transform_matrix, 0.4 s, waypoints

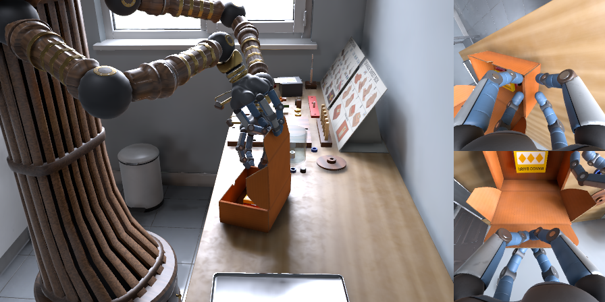R 731 2 278, 56 1 -83, 58 71 40, 3, tips 0 -11 177, 12 -2 177, -2 12 178, -13 1 177. L 629 137 79, 12 -53 -84, -71 54 -45, 44, tips 0 32 179, 32 0 179, 0 -32 179, -31 0 179. Base. Camera 1074 -1091 799, -37 81 -45, 92 40 -3
right matrix: -0.588 0.579 0.565 0.731 0.704 0.710 0.006 0.002 -0.397 0.401 -0.825 0.278; gripper: 0.003; thumb: 0.000 -0.011 0.177; index: 0.012 -0.002 0.177; middle: -0.002 0.012 0.178; ring: -0.013 0.001 0.177
left matrix: -0.695 -0.709 0.123 0.629 -0.650 0.545 -0.530 0.137 0.309 -0.448 -0.839 0.079; gripper: 0.044; thumb: 0.000 0.032 0.179; index: 0.032 0.000 0.179; middle: 0.000 -0.032 0.179; ring: -0.031 0.000 0.179
base: 0.000 0.000 0.000

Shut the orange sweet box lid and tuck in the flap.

right matrix: -0.464 0.451 0.762 0.706 0.704 0.711 0.008 0.001 -0.538 0.540 -0.647 0.269; gripper: 0.000; thumb: 0.000 0.008 0.164; index: -0.016 0.003 0.157; middle: 0.001 -0.019 0.156; ring: 0.016 -0.002 0.157
left matrix: -0.699 -0.706 0.108 0.629 -0.643 0.556 -0.527 0.138 0.312 -0.438 -0.843 0.077; gripper: 0.043; index: 0.031 0.007 0.178; middle: 0.000 -0.032 0.178; ring: -0.031 0.000 0.178
base: 0.000 -0.001 -0.001
